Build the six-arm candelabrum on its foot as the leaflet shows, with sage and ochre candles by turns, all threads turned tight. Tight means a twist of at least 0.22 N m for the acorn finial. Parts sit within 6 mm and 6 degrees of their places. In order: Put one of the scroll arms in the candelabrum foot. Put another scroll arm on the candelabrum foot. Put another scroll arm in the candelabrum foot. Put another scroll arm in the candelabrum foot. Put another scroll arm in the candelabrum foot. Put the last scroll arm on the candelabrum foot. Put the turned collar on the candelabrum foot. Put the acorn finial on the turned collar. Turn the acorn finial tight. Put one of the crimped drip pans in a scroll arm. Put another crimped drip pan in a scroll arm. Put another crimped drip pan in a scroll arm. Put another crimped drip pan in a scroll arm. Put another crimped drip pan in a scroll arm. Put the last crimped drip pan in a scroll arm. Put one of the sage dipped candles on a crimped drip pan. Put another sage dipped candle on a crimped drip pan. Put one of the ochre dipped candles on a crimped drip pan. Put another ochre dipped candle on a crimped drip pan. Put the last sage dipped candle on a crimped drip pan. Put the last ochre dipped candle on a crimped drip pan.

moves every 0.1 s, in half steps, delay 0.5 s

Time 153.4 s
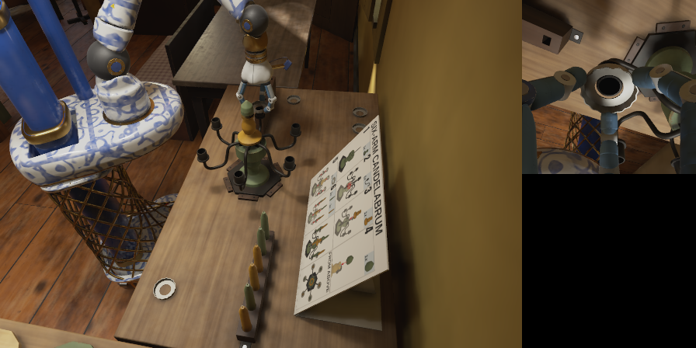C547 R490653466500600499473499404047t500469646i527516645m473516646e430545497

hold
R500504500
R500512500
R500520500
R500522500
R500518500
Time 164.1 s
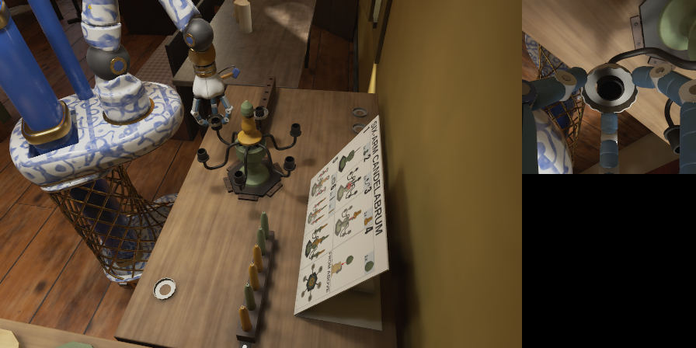C547 R457655455501600499507499400047t500469646i528516646m473516646e408533481

R500520500
R500512500
R500504500
hold
hold
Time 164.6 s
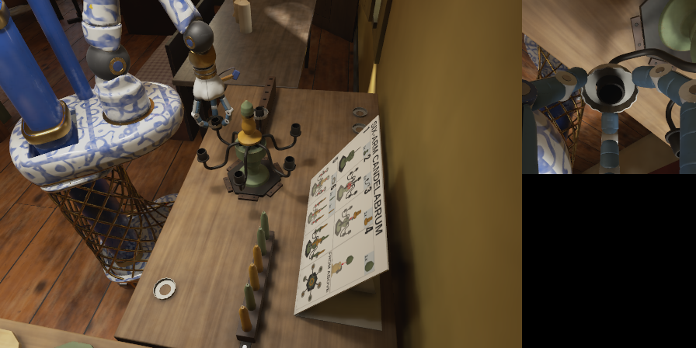C547 R457657455501600499507499400047t500469646i528516646m473517646e410533482

Rt500505499i493496498m507496498
Rt500500501i499500500m501500500
Rt500499500i501500500m499500500
Rt500499500i501501500m499501500
Rt500498499i502501500m498501500
Rt500497500i502501500m498501500
Rt500491500i507504500m493504500
Rm493503500
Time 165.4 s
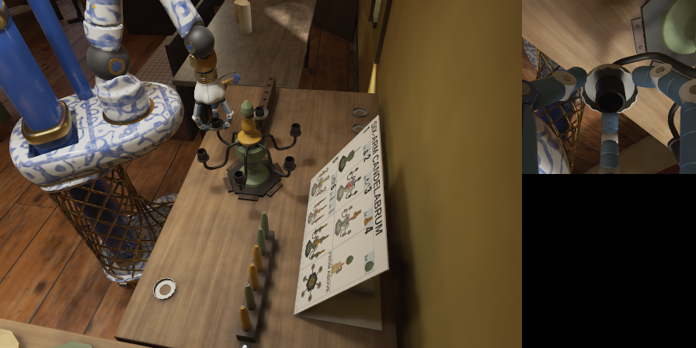C547 R457660455502600499507499400048t500469647i528516646m473517646e412534483

hold
hold
Rt500499500
hold
hold
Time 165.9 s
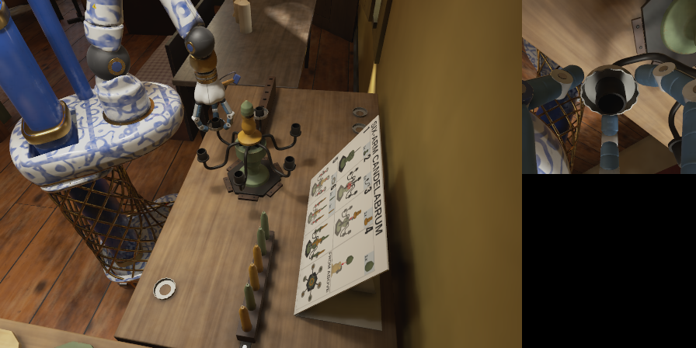C547 R457660455501600499507499400056t500464646i531518646m469519646e413534483

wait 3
R500490500
R500472500
R496456483
R490446455
R484448422
R479458398
R476472384499500502500
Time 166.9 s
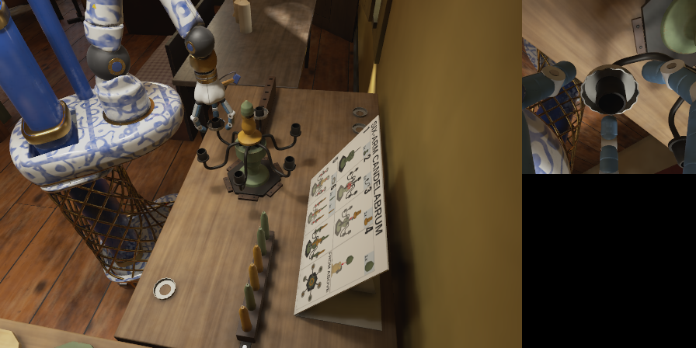C547 R457659455501600499507499400068t500458646i536521646m464521646e412534483

R475484377
R473496375
R473506375499500502500
R473514375
R473520375499500502500
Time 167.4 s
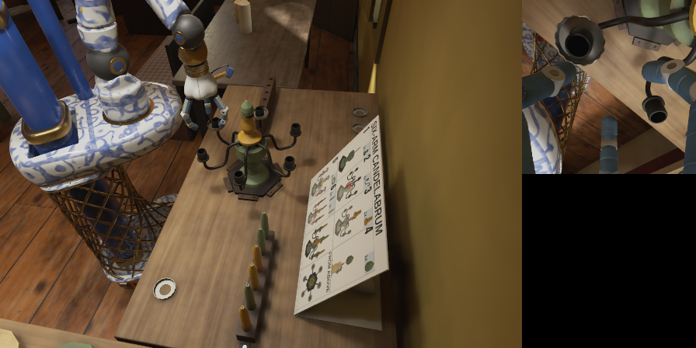C547 R453647441502600500507500400068t500458646i536521646m464521646e400531472

R473526377
R474532379
R474540384
R473546385
R475554386498500499500
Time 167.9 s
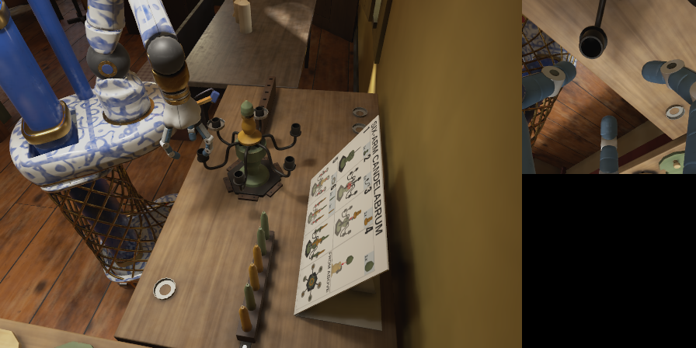C547 R446646409501600501507501400068t500458646i536521646m464521646e418536468

R476562391
R476568395
R478574400
R481578408e503584413
R482580417499500497500e498586421
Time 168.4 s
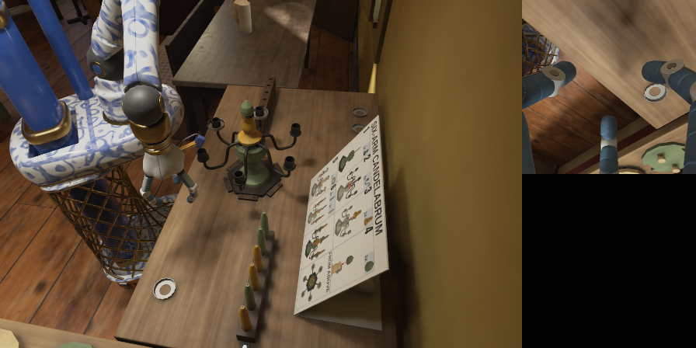C547 R439654378500600500507500400068t500458646i536521646m464521646e434548446

R485572436
R490556455
R495534474
R498516488
hold
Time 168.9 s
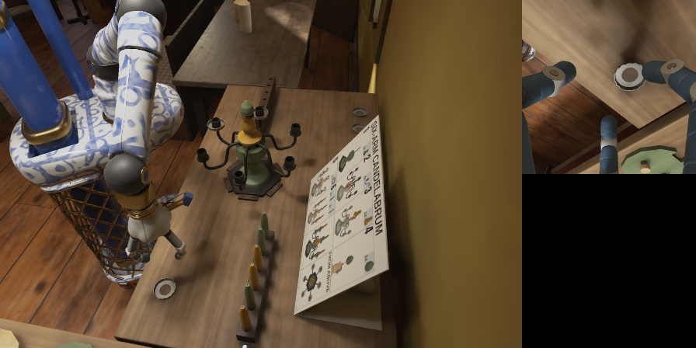C547 R433672351499600501507501400068t500458646i536521646m464521646e437568421

hold
hold
R499520502
R497538501
R497548501
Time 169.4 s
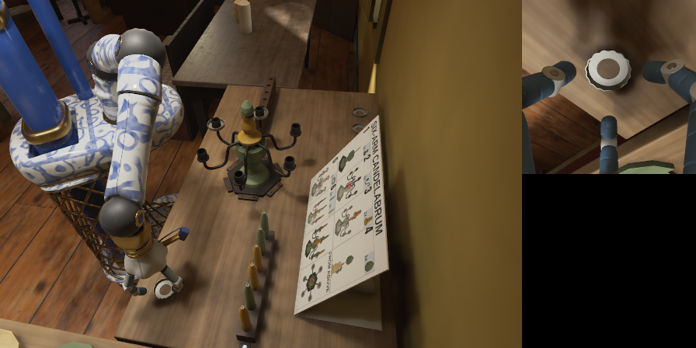C547 R430684340500600500507500400068t500458646i536521646m464521646e435581410

R499542502
R499528502
hold
R500500500
hold
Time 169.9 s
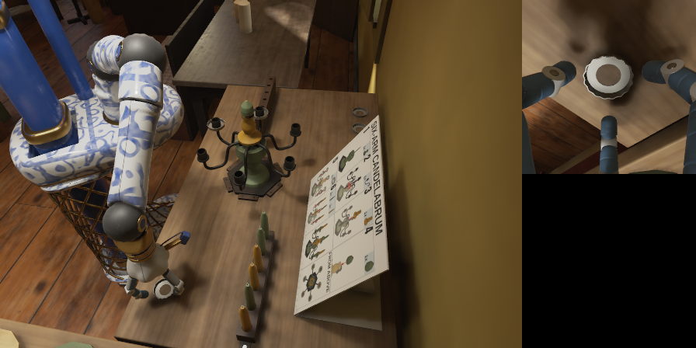C547 R430689340500600500507500400068t500458646i536521646m464521646e435583409

Rt500503500i498499500m502499500
Rt500508500i493496500m507496500
Rt500512500i490494500m510494500
Rt500504500i496498500m504498500
Rt500504499i495497499m505497499
Rt500507498i490495497m510494497
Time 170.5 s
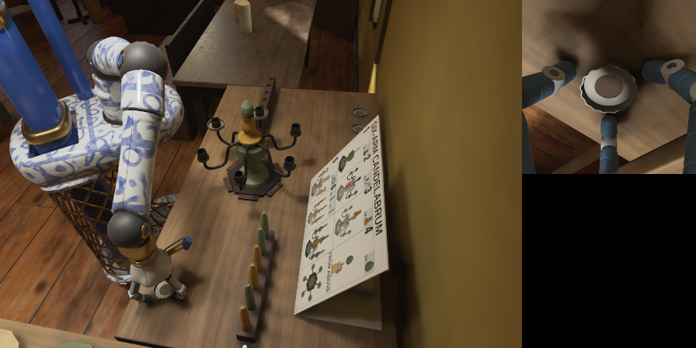C547 R430694341500600500507500400068t500458646i536521646m464521646e435586408

R500496500t500512496i486492495m514492495
R501482503t500511497
R501464507
R505446530i488493496
R510434556
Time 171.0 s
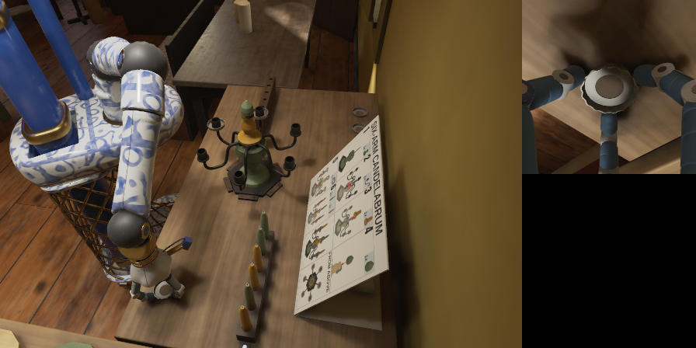C547 R430694341500600500507500400052t500467646i529517646m471517646e435586408

R515430580
R517430591
R517432600501500503500
R517436602
R519438603e496434594
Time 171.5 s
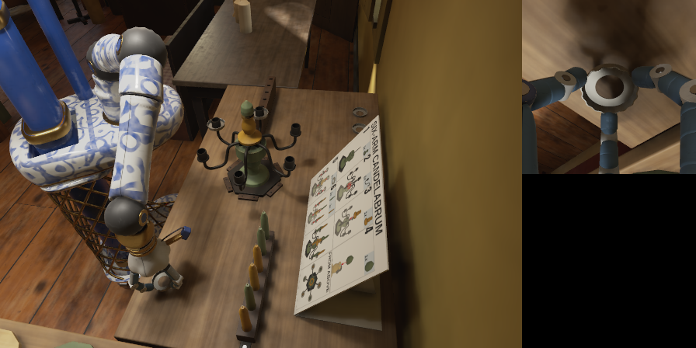C547 R431685345501600500507500400047t500469646i528516646m473516646e436580411

R519440603e489438595
R520444605
R519446607
R519448607
R519452607
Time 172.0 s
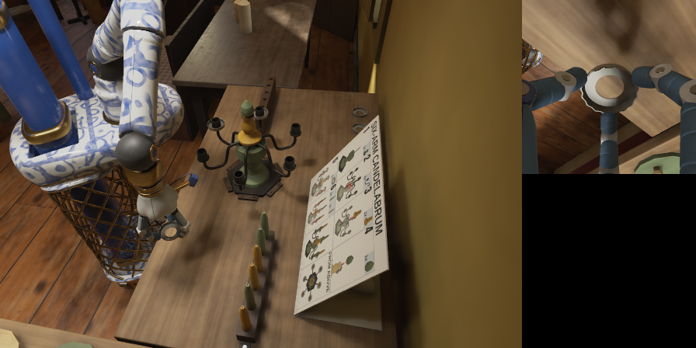C547 R435668369501600499507499400047t500469646i528516646m473516646e437559432

R518460604
R516470597502500501500
R512486572
R508502544
R507506520
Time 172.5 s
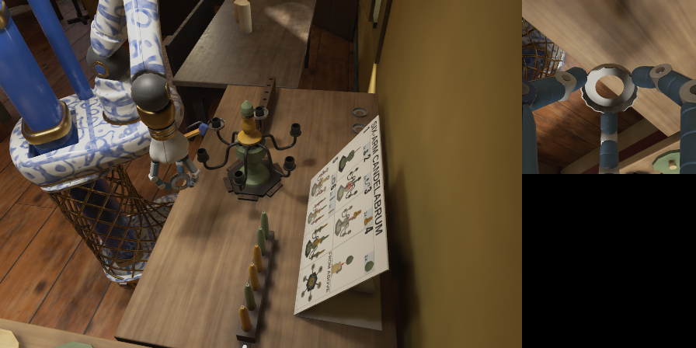C547 R440654397501600499507499400047t500469646i528516646m473516646e430542457

R503504510
R500500504
hold
hold
hold
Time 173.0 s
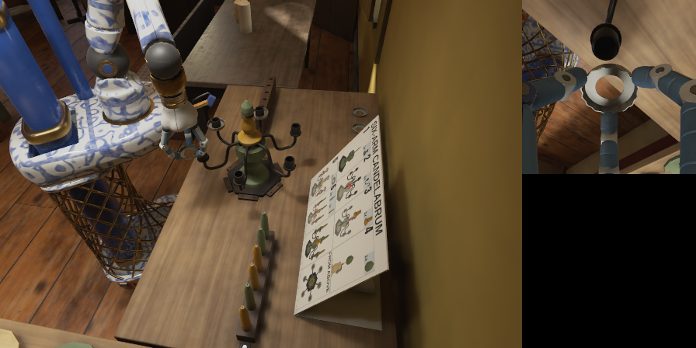C547 R444650416501600500507500400047t500469646i528516646m473516646e416535470

R513504510
R527506520501500498500
R530508523503500497500
R523508518503500497500
R513508510
R507508505501500498500
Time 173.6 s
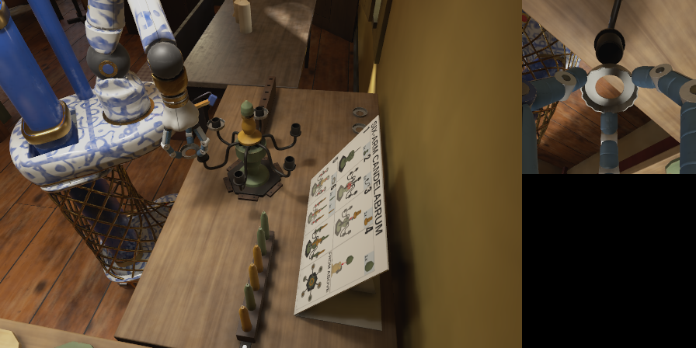C547 R444650416500600500507500400047t500469646i528516646m473516646e416535471

R500512500
R498514499
R500510500
hold
hold
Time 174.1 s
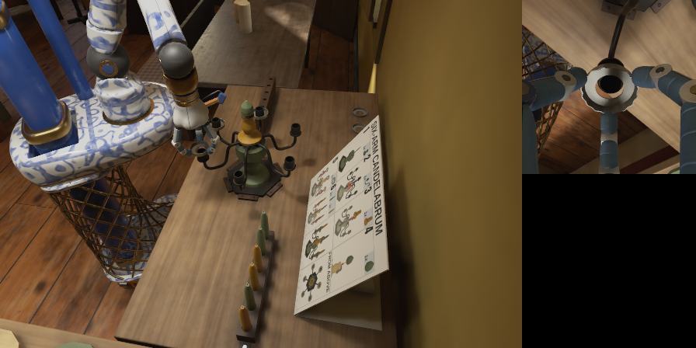C547 R450653421502600502507502400047t500469646i528516646m473516646e419536472

hold
R500508500
R500518500
R500522500
R500520500
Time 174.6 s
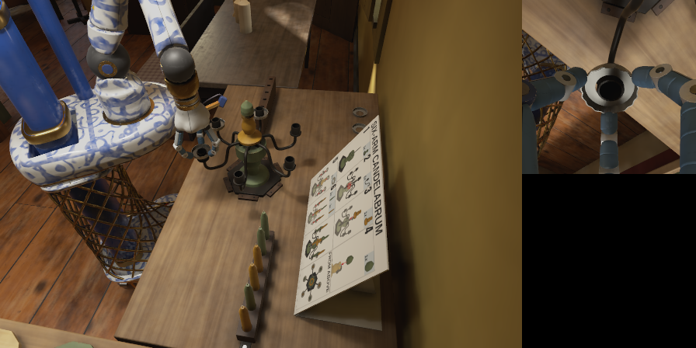C547 R450655421502600502507502400047t500469646i528516646m473516646e421537471

R500512500
hold
Ri487494496
hold
Rt500507498i490496497m509494497
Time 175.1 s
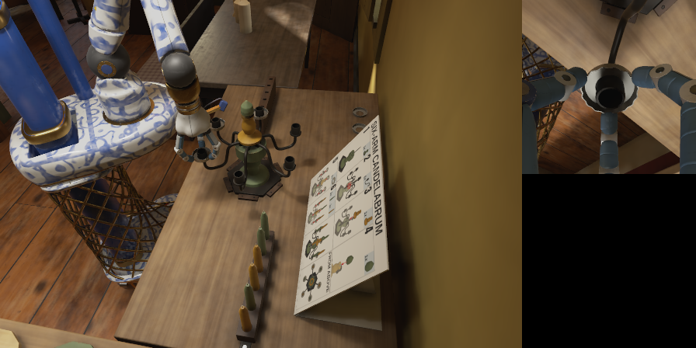C547 R450658421502600502507502400047t500469646i528516646m473516646e423538471

Rt500502499i497498499m503498499
Rt500499500i501500500m499500500
Rt500499500m499501500
Rt500498500i502501500m499501500
Rt500498500i502501500m498501500
Rt500493500i505503500m495503500
Rt500492500i506504500m493504500
Ri505503501m494503501
Ri503502501
hold
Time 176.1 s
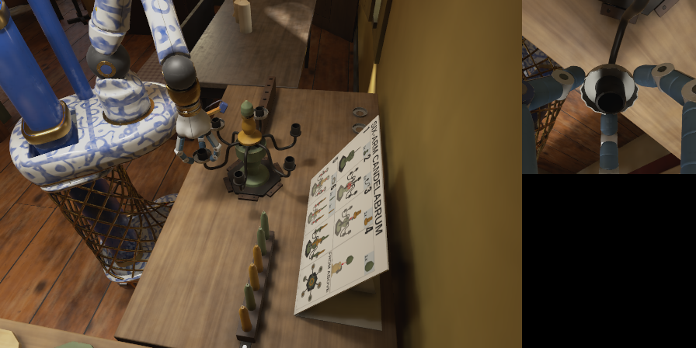C547 R450660421503600502507502400051t500467646i530517646m471517646e425538470

Ri501501500
Rt500499501
hold
R502496501
R501482503
R501464507
R506452533500494500500
R516450563498490499500
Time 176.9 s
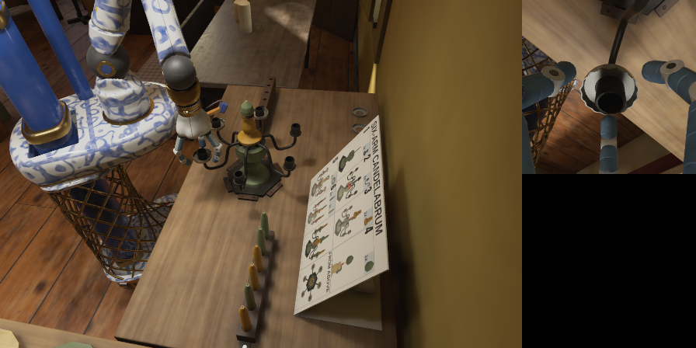C547 R450660421503600502507502400068t500458646i536521647m464521647e425538470

R526450590497486501500
R534454607499482502500
R546460614500480500500
R556466611500478500500
R568474608501476503500
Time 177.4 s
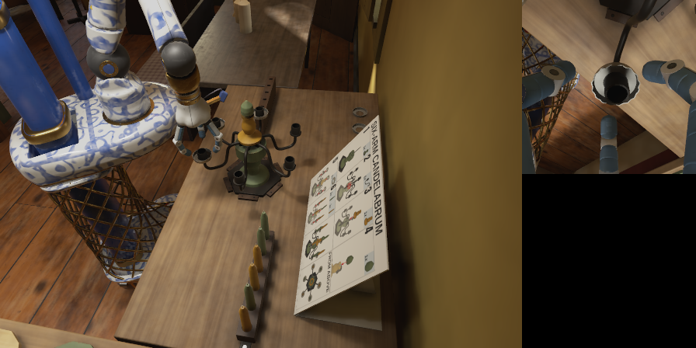C547 R451652425503600502510502400068t500458647i537521646m464521647e418535473

R580484600501476503500
R594496588502476501500e572528588
R603508575502474501500
R612524559502474501500
R617540541502476501500
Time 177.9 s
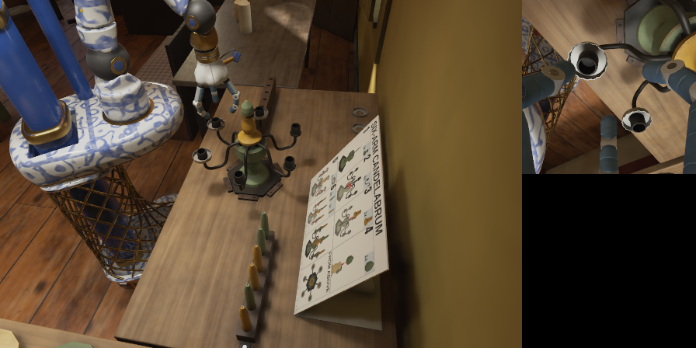C547 R463641452502600500527500404068t500458647i537521646m464521647e400530473

R617554526503478499500
R612566516503480499500
R602580503503482499500
R594592497503484497500
R580602494502488496500
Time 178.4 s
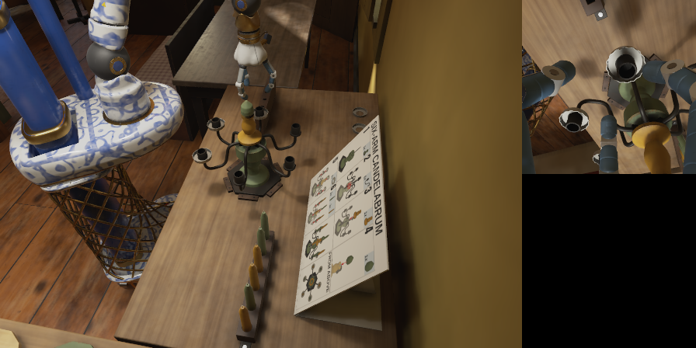C547 R489642472500600500547500412068t500458647i537521646m464521647e419539493

R564604492502490496500
R544592492
R529570492503496497500
R515540495
hold
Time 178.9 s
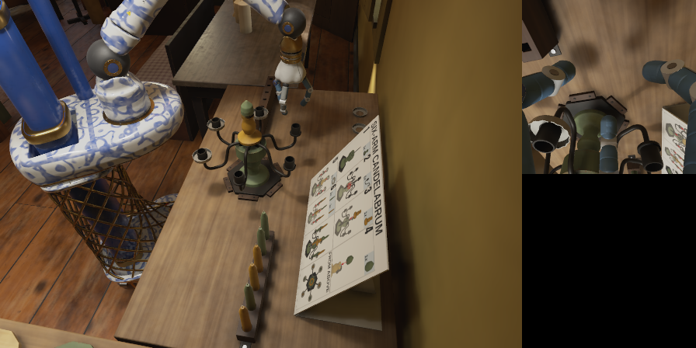C547 R516661474499600499561500421068t500458647i537521646m464521647e446559497

hold
hold
B502500500
B507501500
B515502500
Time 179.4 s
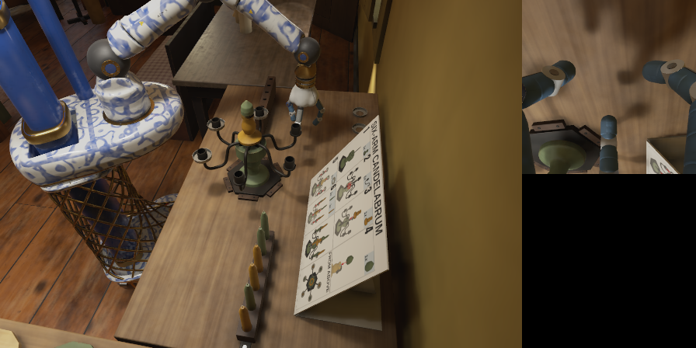C547 R525678473500600500565500424068t500458647i537521646m464521647e458575494

B522503500
B528503500
B534504500
B539505500
B541505500
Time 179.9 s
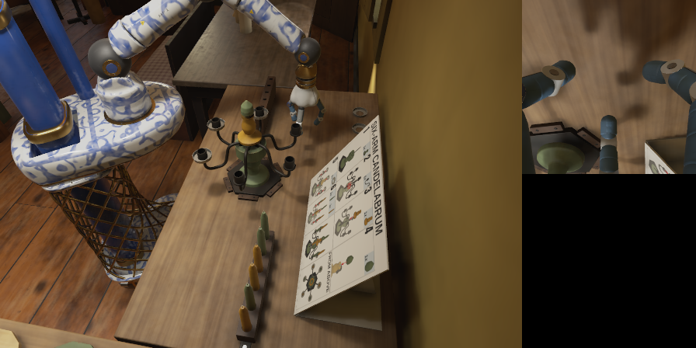C547 R527678473500600500564500423068t500458647i537521646m464521647e459575495

B542505500
B541505500
B539505499
B536504499
B531504500
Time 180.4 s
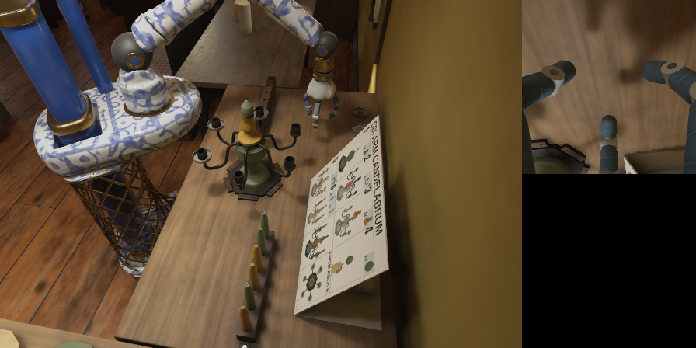C547 R541678482500600500564500424068t500458647i537521646m464521647e473575503

B524503500
B517502500
hold
hold
hold
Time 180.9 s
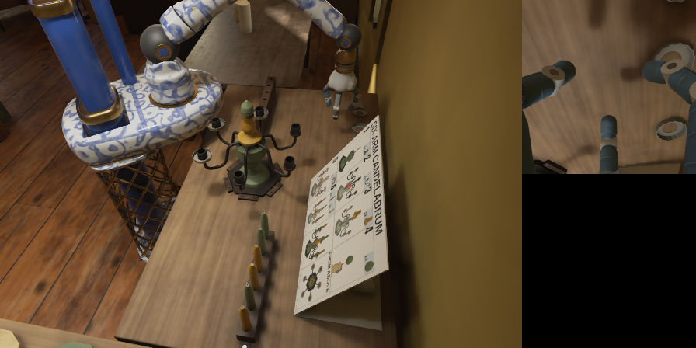C547 R559678492500600500564500423068t500458647i537521646m464521647e491575513

hold
R504502502
R516504513500496500500
R534510527500490500500
R558520543500484500500
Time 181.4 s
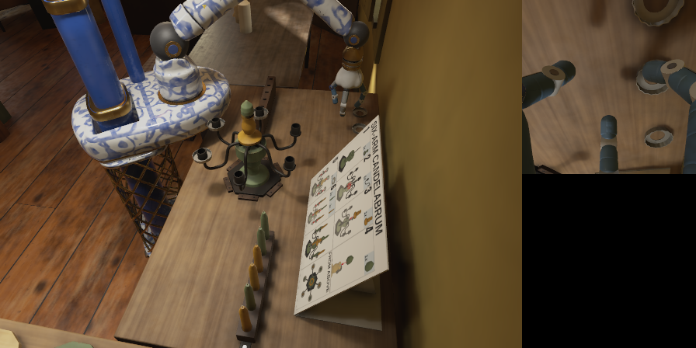C547 R564678495500600500564500423068t500458647i537521646m464521647e497575517

R573526554500482500500
R567524549500484500500
R548516535501488498500
R525506519
R510502506
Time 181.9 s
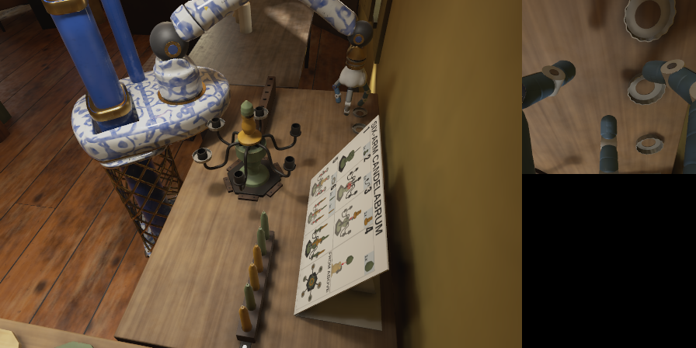C547 R567679498500600500567500426068t500458647i537521646m464521647e499578517

R502500501501498498500
hold
hold
R503518503
R505538504
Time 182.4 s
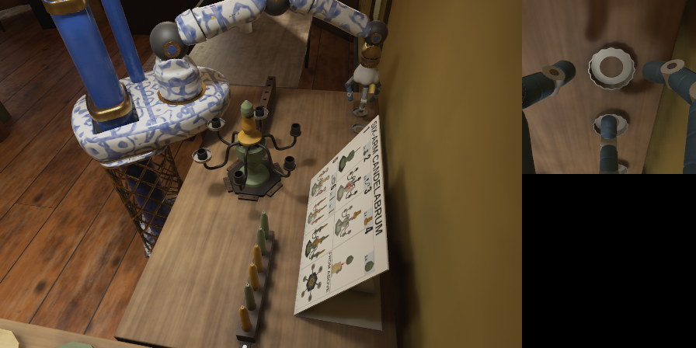C547 R582684508500600500575500434068t500458647i537521646m464521647e505595516

R504548502
R500542500
R499526497
hold
R500500500
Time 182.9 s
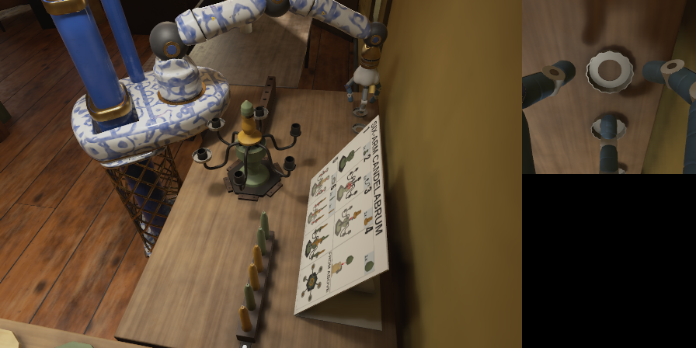C547 R582686508500600500576500435068t500458647i537521646m464521647e506596515

hold
Rt500503500i498499500m503499500
Rt500509500i493496500m508496500
Rt500513500i490494500m511494500
Rt500502499i496498500m503498500
Rt500505499i494497499m506496499
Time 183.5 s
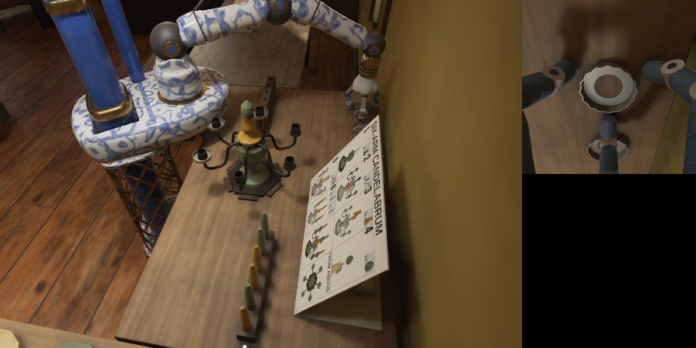C547 R582693508500600500576500435068t500458647i537521646m464521647e507601515

Rt500509497i490494497m511494496
R500496500t500514496i485491495m515491494
R501482498m514492495
R496464494
R480444479
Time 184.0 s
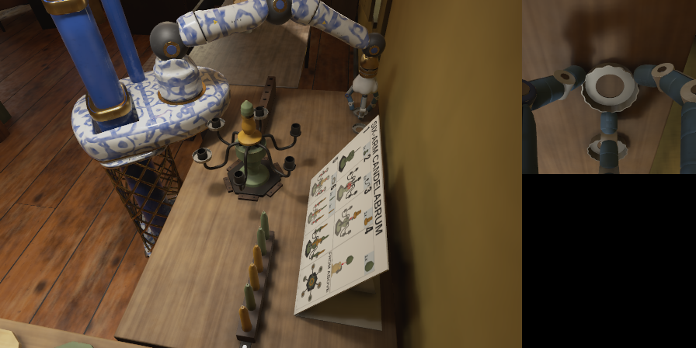C547 R582693509500600500576500435052t500466647i530517647m471517647e507601515

R465434460
R448430442
R439432432e465408495
R432436427e463416489
R431440425e462422482
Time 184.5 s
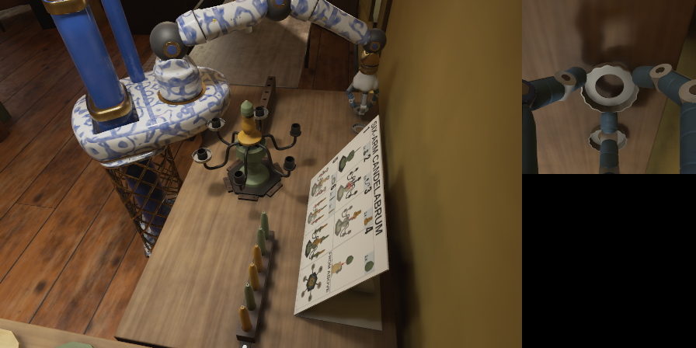C547 R582689508500600500576500435047t500469646i528516646m474516646e506599515

R429444419
R429448419
R429450419
R429452419
R427456419
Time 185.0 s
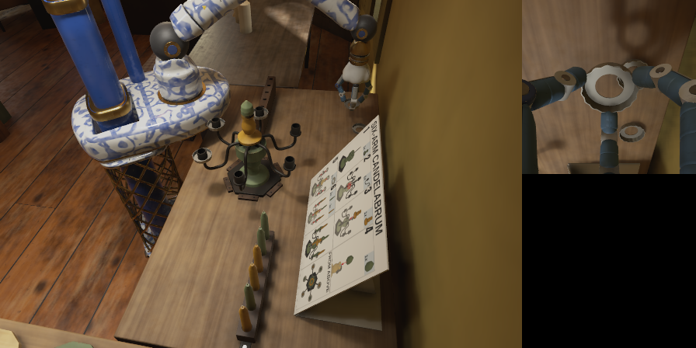C547 R569673494501600500576499435047t500469646i528516646m474516646e498575514

R425458418
R426460416
R425462413
R425466413
R424470415i486493495m512492496
